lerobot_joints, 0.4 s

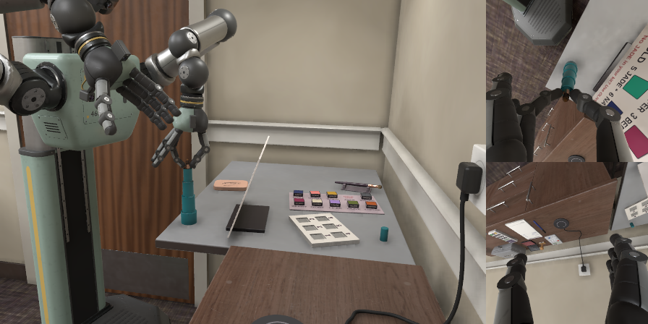R joints 154 64 -125 121 -74 2 54, 560 -342 333, 64 -1 -77, 0 100 -1, 126, tips 0 -75 145, 23 74 147, 0 74 147, -23 74 147. L joints 123 9 -107 104 -67 32 48, 440 -34 173, -7 -5 -100, 75 65 -8, 11, tips 0 14 145, 23 -88 141, 0 -14 146, -23 -86 142. Torso joints 627. Base. Camera 1049 -885 440, -45 86 -25, 89 46 1
{"right_j1.pos": 154.0, "right_j2.pos": 63.5, "right_j3.pos": -124.9, "right_j4.pos": 120.9, "right_j5.pos": -73.9, "right_j6.pos": 2.2, "right_j7.pos": 54.4, "right_grip.pos": 100, "right_thumb_x.pos": 0.0, "right_thumb_y.pos": -75.3, "right_thumb_z.pos": 145.1, "right_index_x.pos": 23.0, "right_index_y.pos": 73.6, "right_index_z.pos": 146.7, "right_middle_x.pos": 0.0, "right_middle_y.pos": 73.6, "right_middle_z.pos": 146.7, "right_ring_x.pos": -23.0, "right_ring_y.pos": 73.6, "right_ring_z.pos": 146.7, "left_j1.pos": 122.8, "left_j2.pos": 8.5, "left_j3.pos": -107.2, "left_j4.pos": 103.8, "left_j5.pos": -66.6, "left_j6.pos": 31.9, "left_j7.pos": 48.0, "left_grip.pos": 8, "left_thumb_x.pos": 0.0, "left_thumb_y.pos": 14.0, "left_thumb_z.pos": 144.6, "left_index_x.pos": 23.0, "left_index_y.pos": -87.7, "left_index_z.pos": 140.6, "left_middle_x.pos": 0.0, "left_middle_y.pos": -14.3, "left_middle_z.pos": 146.3, "left_ring_x.pos": -23.0, "left_ring_y.pos": -85.6, "left_ring_z.pos": 142.2, "t1.pos": 626.8, "forward.pos": 0.0, "left.pos": 0.0, "turn_left.pos": 0.0}

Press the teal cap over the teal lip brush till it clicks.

{"right_j1.pos": 154.1, "right_j2.pos": 63.6, "right_j3.pos": -124.9, "right_j4.pos": 121.0, "right_j5.pos": -73.9, "right_j6.pos": 2.2, "right_j7.pos": 54.4, "right_grip.pos": 100, "right_thumb_x.pos": 0.0, "right_thumb_y.pos": -75.3, "right_thumb_z.pos": 145.1, "right_index_x.pos": 23.0, "right_index_y.pos": 73.6, "right_index_z.pos": 146.8, "right_middle_x.pos": 0.0, "right_middle_y.pos": 73.6, "right_middle_z.pos": 146.8, "right_ring_x.pos": -23.0, "right_ring_y.pos": 73.6, "right_ring_z.pos": 146.8, "left_j1.pos": 123.0, "left_j2.pos": 8.6, "left_j3.pos": -107.0, "left_j4.pos": 103.9, "left_j5.pos": -66.7, "left_j6.pos": 32.1, "left_j7.pos": 48.0, "left_grip.pos": 18, "left_thumb_x.pos": 0.0, "left_thumb_y.pos": 21.7, "left_thumb_z.pos": 144.6, "left_index_x.pos": 23.0, "left_index_y.pos": -100.5, "left_index_z.pos": 131.0, "left_middle_x.pos": 0.0, "left_middle_y.pos": -20.5, "left_middle_z.pos": 146.3, "left_ring_x.pos": -23.0, "left_ring_y.pos": -97.9, "left_ring_z.pos": 133.2, "t1.pos": 626.8, "forward.pos": 0.0, "left.pos": 0.0, "turn_left.pos": 0.0}
